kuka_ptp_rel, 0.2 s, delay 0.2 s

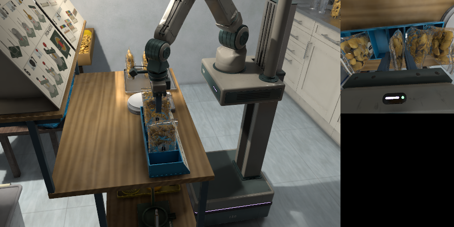R joints -34 35 9 98 -7 48 47, 470 340 151, 1 -1 -100, -2 -100 1, 35. Torso joints 594. Base. Camera 601 1286 747, -16 -82 -55, -98 18 1

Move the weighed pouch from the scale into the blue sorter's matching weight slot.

PTP_REL {A1 -0.09, A2 0.63, A3 -0.11, A4 0.01, A5 -0.09, A6 -0.61, A7 0.07}
GRIP(31.9)
